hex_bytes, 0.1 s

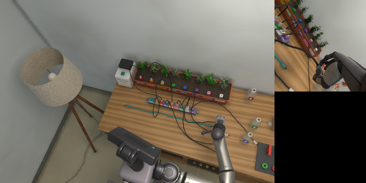R 305 1451 472, 22 97 12, 25 -17 95, 2, tips 15 28 90, 16 48 91, 5 36 54, -8 34 49. Base. Camera 2460, -13 89 45, 99 15 0

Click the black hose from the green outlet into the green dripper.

7F382C7867CB8A1898FFF800800800800800800800800800800800800800800800
